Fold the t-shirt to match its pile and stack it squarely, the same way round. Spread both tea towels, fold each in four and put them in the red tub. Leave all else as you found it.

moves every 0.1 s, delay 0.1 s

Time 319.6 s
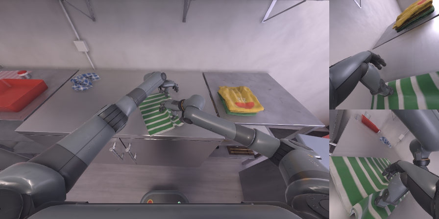C549 R506633357480597515421476556070t516502623i527589625m506588624r484589621e604592280 L519632406520597513419524447067t516495624i527412625m506411625r484411621e456579307 E500549

R491503490500495500500 L507503492500504499500t501499500
R494503493t504499500 L504503495
R497503497t503500500 L501503498
hold
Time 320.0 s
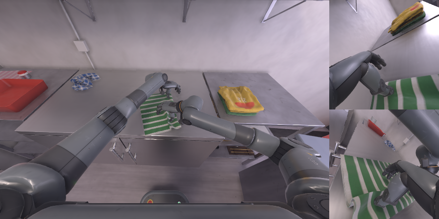C549 R502633353480597514417476551070t517502623i527589625m506588624r484589621e604592281 L521632402521597513416525452067t517495624i527412625m506411625r484411621e455581306 E500549

hold
R503503500t502500501
R506503502t502501501
R509503503 L500503501t500501500
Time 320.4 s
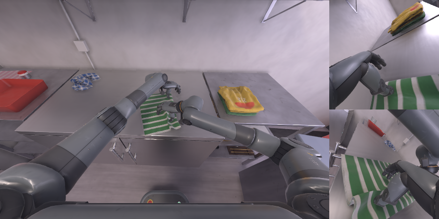C549 R503633353480597513417476551068t518505624i527589625m506588624r484589621e604591281 L521632402521597512416525452066t517494624i527412625m506411625r484411621e455582306 E500549

R512503504 L500503502
R513503505500500501500t499498500
R513503505 L500503502t500501500
R511503505t498497499
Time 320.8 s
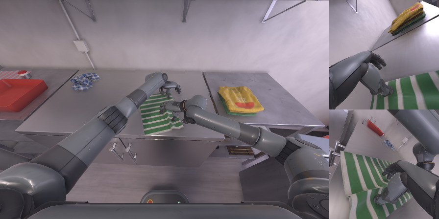C549 R507633354479597513418475551066t520506624i527589625m506588624r484589621e606589280 L521632403521597512416525452067t517495624i527412625m506411625r484411621e456581306 E500549

R509503504t497497499
L500503501500501500500t500501500
hold
Rt498497500
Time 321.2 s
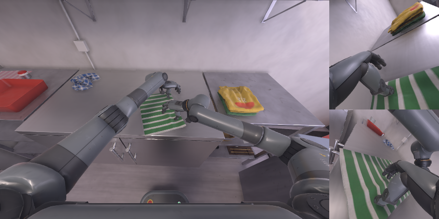C549 R510633356479597513418475551067t517505623i527589625m506588624r484589621e608588279 L521632403521597512416524452067t517495624i527412625m506411625r484411621e456580306 E500549

hold
Rt498498500r500499500 Lm500501500r500501500
R501500501 L499500501500499499500t499501500
R502496501499501500500t500499500i500499500r500498500 L499496500500498499500t499499500r500502500
R501493500t500501500m500499500r500499500 L498493500t499499500i500501500r500501500
R500490499500502499500t501502500 L497490499501498500500i500501500r500501500
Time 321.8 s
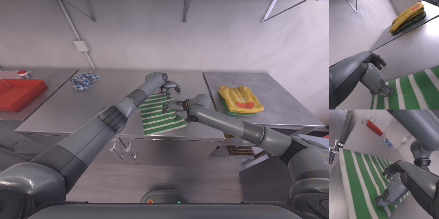C549 R511632356479597513418476551068t516504624i527589625m506588624r484588621e608587279 L521632403521597512416525451067t517495624i527412625m506412625r484412621e455581306 E500549

R501489499t501504500i500498500r500495500e503494501 L496489499500497500500t500499500m500501500
R502490498500502499500t501502500m500499500r500499500 L496490499500498500500m500500499r500501500e488501500
R502492499499502499500t501503500i500498500m500499500 L495492499500498500500t501495500i500502500m500501500
R502494500499502499500t500501500 L493493498500497500500t500498500m500502500r500501500
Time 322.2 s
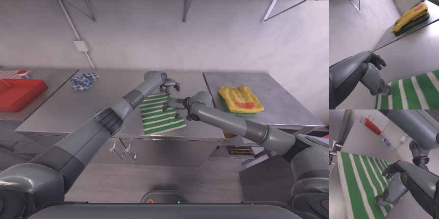C549 R512628355481597513419477554064t517506623i527587625m506588624r484585621e609585279 L520627402521597513418525448065t516494623i527412625m506412625r484413621e450583305 E500549

R503495499499504499500m500499500 L490493497499494500500t500496500i500502500
R504497498498506498500t500501500r500499500 L486492496499491501500t500501500r500501500
R504498497498506498500m500499500 L480493492498490501500
R505498496498506498500i500499500m500498500 L474494489498489501500t500499500r500501500
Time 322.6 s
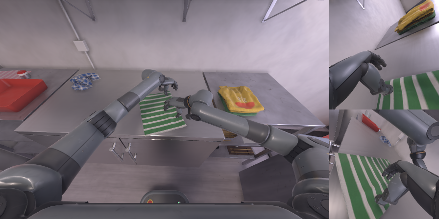C549 R513626355484598512422480559062t517507623i527586625m506587624r484586621e610585279 L515624401519597514423523441060t517491624i527414625m506414625r484414621e443586303 E500549

R506498495497507497500t500504500i500497500m500499500r500499500 L469494486498489502500t500499500i500501500m500501500r500501500
R507498495497508497500t500502500i500498500m500498500r500499500 L466494483498489502500m500501500r500502500
R508498495498508498500t500504500i500498500m500499500r500499500 L464494481498488502500t500496500i500503500m500502500
R508498495498508498500t500501500m500498500r500498500 L463495478497488502500t500499500i500502500
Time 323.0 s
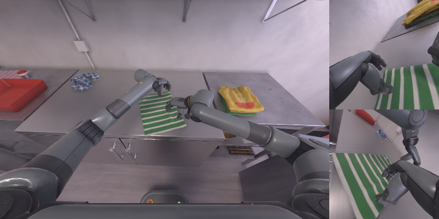C549 R516625353489599509428485568058t517510623i527584625m506585624r484585621e611586277 L502621395514598514433520428059t517491624i527415625m506415625r484415621e430592297 E500549

R508498495498508497500 L465495476497487502500t500496500i500502500r500501500
R508499495497508497500i500499500m500498500r500498500 L469497475497487502500t500501500r500502500
R507500495497508497500 L478498475497487502500t500501500m500501500
R506500495497508497500t500501500i500499500m500498500r500499500 L486499475497487502500t500501500
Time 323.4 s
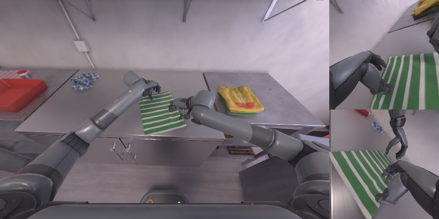C549 R519624351493599508436489576056t517511624i527583625m506584624r484583621e612586276 L488620387509599513447516417055t517488624i527417625m506416625r484416621e418598288 E500549

R504500497497508497500t500504500i500498500m500499500r500499500 L494500474497488502500m500501500
R503500498498507498500t499500500i500499500 L498502472497489502500
R502500498499505499500 L500503469497489501500t500495500i500503500m500501500
R502500498499504499500t500499500m500499500r500499500 L500504467497489500500t500499500i500501500e496509485
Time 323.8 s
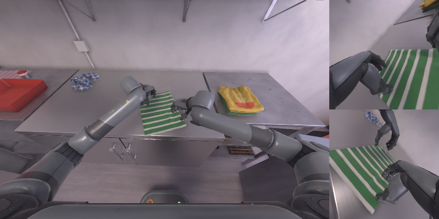C549 R522624349497600504446495584052t517513624i527581625m506582624r484582621e611587276 L482619374504599510465511407055t517489624i527417625m506417625r484418621e415602280 E500549

R501500498499503499500 L501504466496490501500m500501500
R500502498499502499500 L501505466496490501500t500501500m500501500r500501500
R501503499499502499500 L501505467497489501500
R501502499499503500500 L501506469497490501500t500499500i500501500
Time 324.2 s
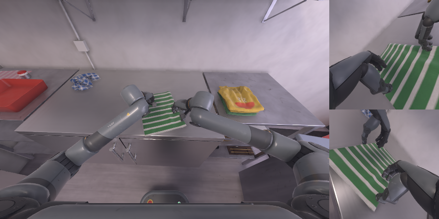C549 R522625348499600502450497586053t517512624i527581625m506581625r484581621e611587276 L481621361502600507479507402053t517487624i527419625m506418625r484418621e414607274 E500549

R501502499499503500500 L501506472497490501500m500501500r500501500
R501503499499502499500 L501506474497490501500
R501504499499502499500 L501505478497491500500
R500503500499502500500t500501500i500499500 L501505482497492500500
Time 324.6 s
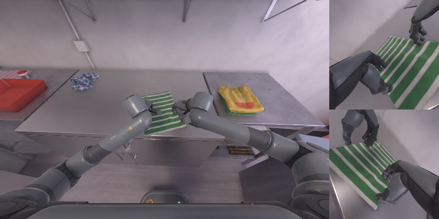C549 R523626348499600501453499588053t517512624i527581625m506581625r484581621e610588276 L481623347501600503495503400051t517487624i527419625m506419625r484419621e415611267 E500549

R500503500499502500500 L500506485498494501500
R500503499500502499500 L501506487499497501500
R501504499500502499500 L501506489499498500500
R500503500499502500500 L501506490499498500500
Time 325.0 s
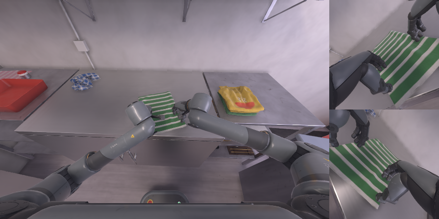C549 R523627347500600500456501590052t517513624i527581625m506581625r484581621e609589276 L482626339500600500506500400051t517487624i527419625m506419625r484419621e416614264 E500549

R500503500499502500500 L502506492499498500500
R500503500 L502505493499498500500e499500498
R501503500500501500500 L501505495499498500500
R500503500499501500500 L501504496
